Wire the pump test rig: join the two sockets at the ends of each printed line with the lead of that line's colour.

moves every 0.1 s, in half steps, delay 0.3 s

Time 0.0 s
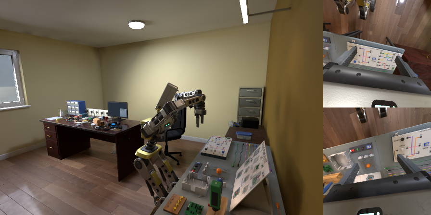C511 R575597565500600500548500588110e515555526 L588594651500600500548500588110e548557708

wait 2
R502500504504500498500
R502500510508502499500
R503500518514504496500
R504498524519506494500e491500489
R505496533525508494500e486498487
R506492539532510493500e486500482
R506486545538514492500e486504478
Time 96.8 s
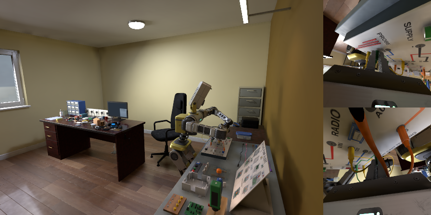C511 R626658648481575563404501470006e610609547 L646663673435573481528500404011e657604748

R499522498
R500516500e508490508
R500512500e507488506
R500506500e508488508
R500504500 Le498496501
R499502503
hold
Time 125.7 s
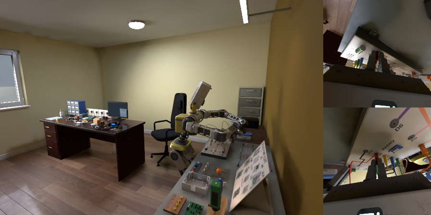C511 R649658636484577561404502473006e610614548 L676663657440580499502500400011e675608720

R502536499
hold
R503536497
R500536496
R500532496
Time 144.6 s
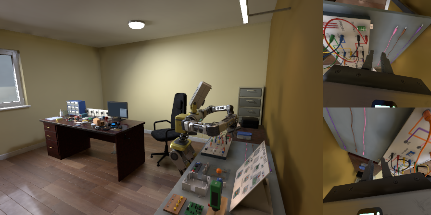C511 R666634598542582539411545504022e587597530 L689632661509587452579465450022e656601749

R550506379450512504500e525468518 L592510435545502463500
R549504381446510516500 L589512434549502473500
R547506386446510525500 L589518434551500483500
R545512392449512533500 L586526437552500489500
R541528402451512534500 L577542446550500494500
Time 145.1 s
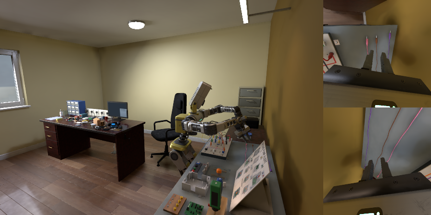C511 R680635565552585499415552489022e589590532 L713634643543589483563457435022e675594718

R535552418456512534500 L564562456546500500500
R528570434459510532500 L550574464542500502500
R522576454466510527500 L536578476535500500500
R512574471474508522500 L522572486526500500500
R508562483484504513500 L516560491516500502500
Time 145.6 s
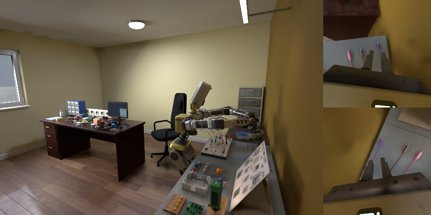C511 R691643538524586456403518482022e609592548 L734644628548585523561486422022e677597678

R505544491492502506500 L508540494507500501500
R503520497496500502500 L504518498
R501504502
L500502500
hold
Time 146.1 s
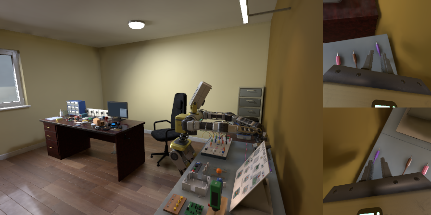C511 R693658532509580440401501486022e618601558 L739658625547580537561500421022e673605664

hold
R500512489493500499514 L507512506506500493515
R502524480484500498500 L515524509510500487500
R502534473480500498500e509520511 L520532511513500484500
R503534471477500497500e509522516 L521534515516500480500
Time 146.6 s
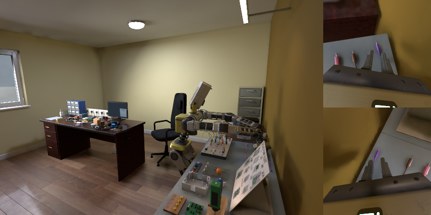C511 R693660530510577437401501485036e618602558 L740661626550577539561500421037e672606663

R501534471477502497500 L519532514514502481500
R503530477481500497500 L515528511511502485500
R504524483484500498500 L513522510510500487500
R502518488488500498500 L509516507507500491500
L506510504
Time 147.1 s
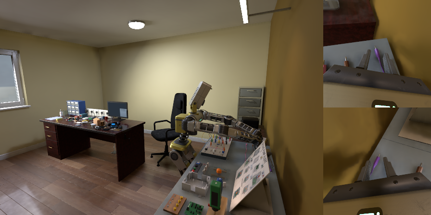C511 R694669523511563424401500485036e620609562 L745669629561563547561500421037e670614659

R499502498497500499500 L503502501502500499500
hold
hold
R500500500500500500464 L501500502500500500463
hold
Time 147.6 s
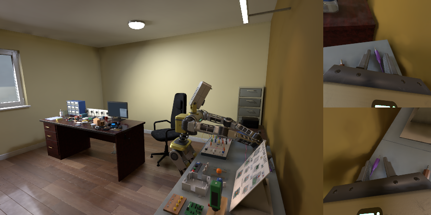C511 R694670522512560421401500486036e620612564 L746670629563560549561500420037e667617657

R500500500
hold
hold
hold
R501498502 L500500500
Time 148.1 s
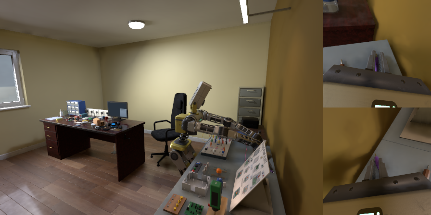C511 R694670522512560421401500486011e620612564 L746670630563560549561500420011e668617657

R502486504 L498490496
R506468508 L497476493
R507446512504500498500 L493456490496502502500
R509430520507498497500 L492444486492504506500e521448524
R510408524511496495500 L490428482486508513500
R509396531515492494500e481424476 L488416477482516519500
